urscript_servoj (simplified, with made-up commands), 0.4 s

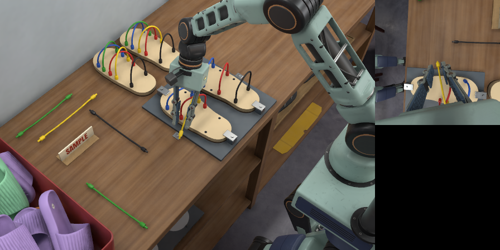R joints -18 36 -17 104 37 53 50, 490 124 99, -10 31 -94, 96 30 -1, 25. Torso joints 353. Base. Camera -46 761 1191, 38 -46 -80, -77 -63 0
servoj([-0.3089, 0.6294, -0.3021, 1.8107, 0.6418, 0.9301, 0.8804])
rq_move(208)
set_torso([0.353])
set_base([0.000, 0.000, 0.0000])

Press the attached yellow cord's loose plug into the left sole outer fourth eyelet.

servoj([-0.3083, 0.6845, -0.2727, 1.8310, 0.6827, 0.8476, 0.8554])
set_base([0.000, 0.000, 0.0001])
